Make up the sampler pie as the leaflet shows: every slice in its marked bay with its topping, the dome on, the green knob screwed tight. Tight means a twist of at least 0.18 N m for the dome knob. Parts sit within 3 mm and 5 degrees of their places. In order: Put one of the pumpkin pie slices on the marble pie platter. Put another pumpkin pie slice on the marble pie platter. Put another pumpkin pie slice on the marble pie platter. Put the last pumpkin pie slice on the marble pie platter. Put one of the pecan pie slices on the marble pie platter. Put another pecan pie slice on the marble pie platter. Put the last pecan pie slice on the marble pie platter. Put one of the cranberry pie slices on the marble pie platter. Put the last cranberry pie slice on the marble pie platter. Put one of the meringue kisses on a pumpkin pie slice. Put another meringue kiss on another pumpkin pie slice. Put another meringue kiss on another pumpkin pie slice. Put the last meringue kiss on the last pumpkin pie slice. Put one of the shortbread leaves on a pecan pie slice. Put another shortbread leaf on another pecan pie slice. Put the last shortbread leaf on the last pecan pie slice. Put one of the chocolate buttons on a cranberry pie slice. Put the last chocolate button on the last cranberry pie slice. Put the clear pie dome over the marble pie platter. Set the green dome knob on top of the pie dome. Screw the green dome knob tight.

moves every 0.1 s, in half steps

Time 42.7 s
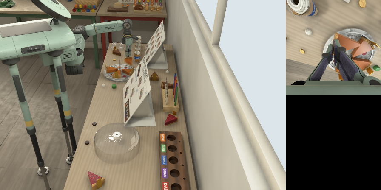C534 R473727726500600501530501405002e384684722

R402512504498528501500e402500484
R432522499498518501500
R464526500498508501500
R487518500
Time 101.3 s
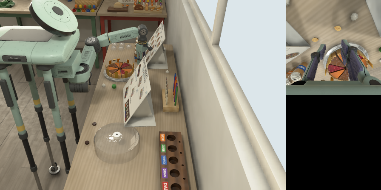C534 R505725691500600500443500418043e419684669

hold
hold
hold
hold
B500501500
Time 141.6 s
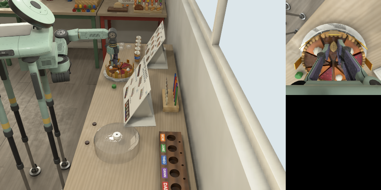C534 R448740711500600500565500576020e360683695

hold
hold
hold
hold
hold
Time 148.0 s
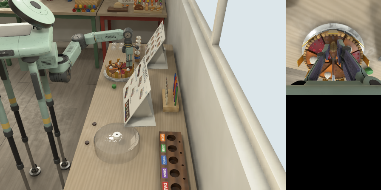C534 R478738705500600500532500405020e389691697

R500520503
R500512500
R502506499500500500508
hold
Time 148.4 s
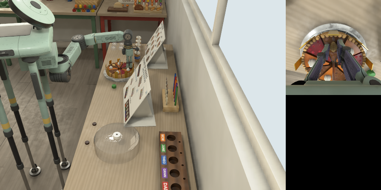C534 R478741705500600500532500405020e389693698

hold
hold
hold
hold
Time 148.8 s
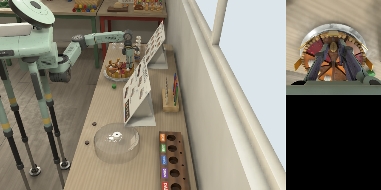C534 R478741705500600500532500405028e389693698

hold
hold
R500482500
R504464502500498500510
R526452508500488500500
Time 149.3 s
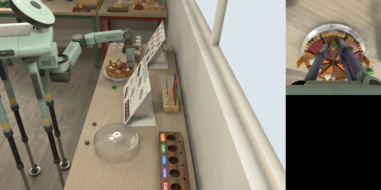C534 R479737705500600500533500406029e389691697

R553454513501476502528
R580470519501458502500
R594488524500440500517
R594508524500432500500
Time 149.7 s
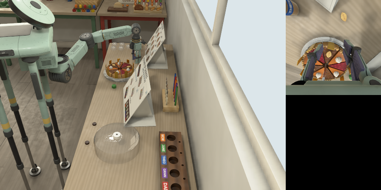C534 R494730710500600499561500420059e408686691

R587526522502434499500
R569548518502442499500
R544562512503456500500
R523558507504474499500
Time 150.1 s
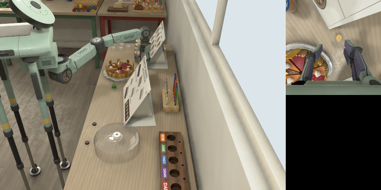C534 R509739713499600499588500453059e426691682

R508542504503490498500
R500524503
hold
hold
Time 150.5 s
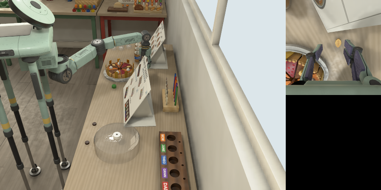C534 R510745714500600500590500457059e425694683

hold
R498514501500504500510
R495526504500508500500
R495532504
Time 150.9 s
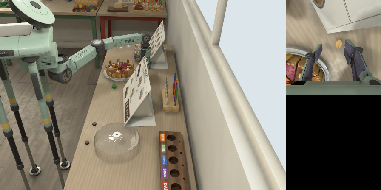C534 R510747714500600500589500454064e425695684

R497530502500504500500
R498522501
R500514500
hold
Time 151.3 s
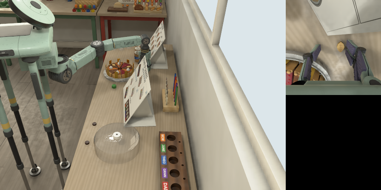C534 R509752714500600500588500452069e424698685

hold
R500498500500500500460
R500500500500500500460
R500500500500500500460
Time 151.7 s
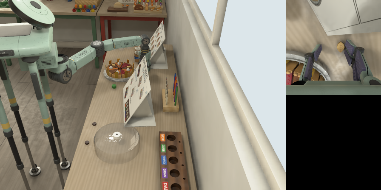C534 R509753714500600500588500452061e424698685

R500500500500500500460
R500500500500500500461
hold
hold
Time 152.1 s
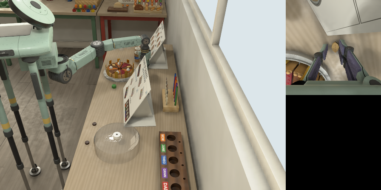C534 R509753714500600500588500452026e424698685

hold
hold
hold
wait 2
R500480500
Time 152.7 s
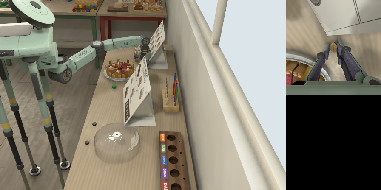C534 R509753714500600500588500452020e424698685

R499458498
R495432496500502500500
R488414491500506500500
R474416479500510500500
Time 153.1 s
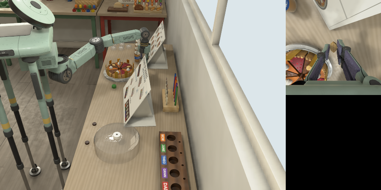C534 R507736713500600500586500450020e423691684

R458434469498512501500
R438452455498514501500e426480534
R422470444500516500500
R410490435498518501500
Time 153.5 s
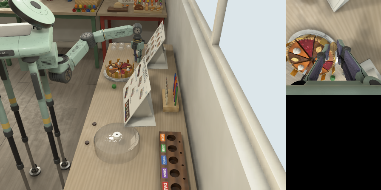C534 R493727702501600501580500440020e407685691

R405504432497520502500
R398510432497520502500
R394510440498520501500
R390510456497518502500
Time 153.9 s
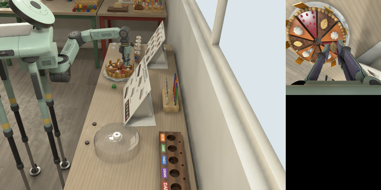C534 R470729688501600501570500429020e385685697

R391510473497516502500e395500505
R401514495497514502500e398490495
R413520511497510502500e408498492
R441528512497506502500
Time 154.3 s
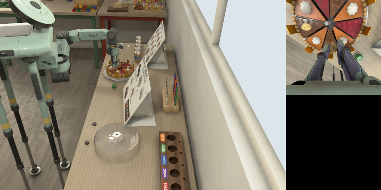C534 R452731687500600501564500423020e363684696

R470530507
R490520503
hold
hold
hold
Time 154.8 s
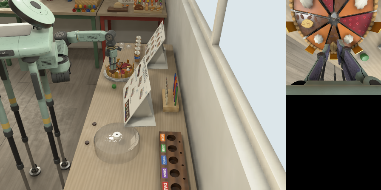C534 R448736688500600500563500422020e359687696

R501510502500506500500
R501518502500510500500
R501522502
R501520502
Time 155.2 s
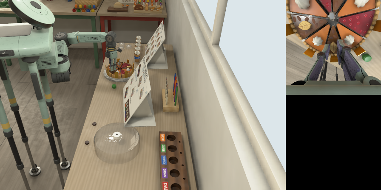C534 R448739689499600500560500420020e359689697

R500512500
R500506500502500499508
hold
hold
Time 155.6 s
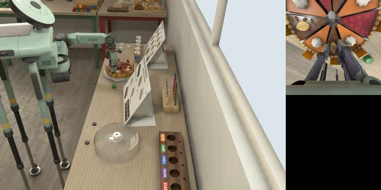C534 R448741689500600500560500420024e359689697

hold
hold
hold
R500480500
R499458496500500500503
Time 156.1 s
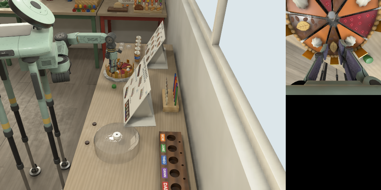C534 R448740689500600500560500420028e359689697

R497444477
R496446455500502500509
R493462425
R491480399498502501500
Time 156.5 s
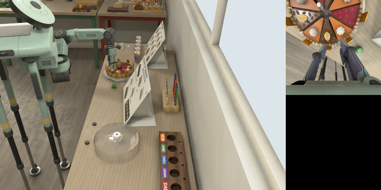C534 R447728679500600501559500419038e359682695

R488500386498502501500
R489512380
R489516377497504500500
R488516376
